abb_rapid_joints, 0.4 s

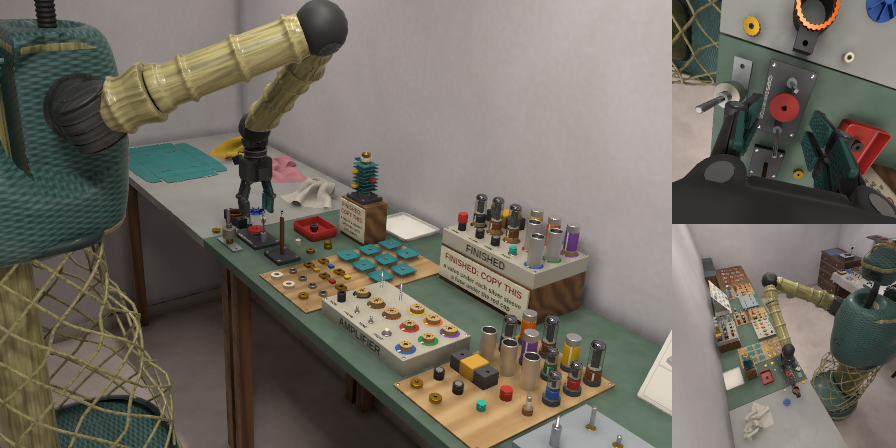R joints 117 28 44 129 91 50 1, 533 -71 99, 0 0 -100, 100 -1 0, 60. Torso joints 696. Base. Camera -321 -1737 819, 52 77 -38, 83 -55 2
MoveAbsJ [117.0,28.0,44.1,128.7,90.7,50.4,1.0], vmax, fine, tool0;
g_MoveTo 60.3;
Set_torso [695.9];
Set_base [0.0,0.0,0.0];

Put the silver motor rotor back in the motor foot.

MoveAbsJ [121.3,29.2,46.1,136.1,91.5,52.1,6.1], vmax, fine, tool0;
g_MoveTo 54.3;
